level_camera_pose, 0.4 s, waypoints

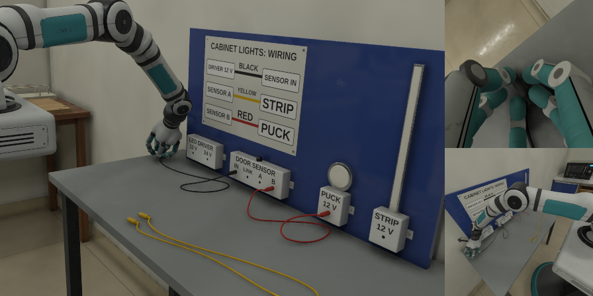R -202 479 1519, -32 84 45, 48 55 -68, 22, tips 0 -19 147, 19 -6 147, 12 15 146, -12 14 147, -20 -6 147. Base. Camera 1301, 2 29 96, 100 -5 0
R449620630468584545548555432022t500500500i500500500m500500500r500500500l500500500 B500500500

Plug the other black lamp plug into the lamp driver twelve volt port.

R450621629468584545548555432005t500509497i488504495m493491496r507492496l512504496
